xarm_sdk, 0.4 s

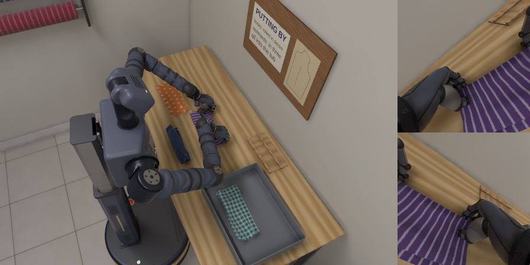R 486 189 16, 0 8 -100, 100 7 1, 20, tips 15 30 124, 21 65 125, 4 66 125, -13 64 122, -28 65 109. L 475 387 16, 1 -8 -100, -100 -6 -1, 20, tips 15 -30 124, 21 -65 125, 4 -66 125, -12 -63 122, -28 -65 109. Base. Camera 109 -787 1414, 16 59 -79, 97 -25 1
right.set_servo_cartesian([486.2, 188.6, 15.8, 179.4, -4.8, 94.0])
right.set_gripper_position(181)
right.move_thumb(15.0, 30.0, 123.9)
right.move_index(20.8, 64.7, 125.2)
right.move_middle(4.3, 66.1, 125.2)
right.move_ring(-13.0, 63.5, 121.8)
right.move_little(-27.6, 64.8, 109.3)
left.set_servo_cartesian([475.2, 386.6, 15.7, -179.5, -4.5, -86.4])
left.set_gripper_position(181)
left.move_thumb(14.6, -30.1, 123.8)
left.move_index(20.9, -65.2, 125.1)
left.move_middle(4.0, -65.8, 125.1)
left.move_ring(-12.5, -63.2, 121.9)
left.move_little(-27.6, -65.4, 109.0)
base.move(0.0, 0.0, 0.0)

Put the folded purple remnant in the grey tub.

right.set_servo_cartesian([483.7, 188.3, 11.8, 179.4, -4.6, 93.9])
right.set_gripper_position(0)
right.move_thumb(17.9, 56.4, 114.0)
right.move_index(20.3, 50.0, 120.6)
right.move_middle(4.3, 57.3, 122.7)
right.move_ring(-13.0, 60.4, 121.6)
right.move_little(-27.6, 61.4, 109.3)
left.set_servo_cartesian([472.7, 387.5, 11.6, -179.5, -4.5, -86.3])
left.set_gripper_position(0)
left.move_thumb(18.2, -58.7, 112.4)
left.move_index(19.9, -48.7, 119.9)
left.move_middle(4.0, -56.0, 122.0)
left.move_ring(-12.5, -59.1, 121.9)
left.move_little(-27.7, -61.1, 109.0)
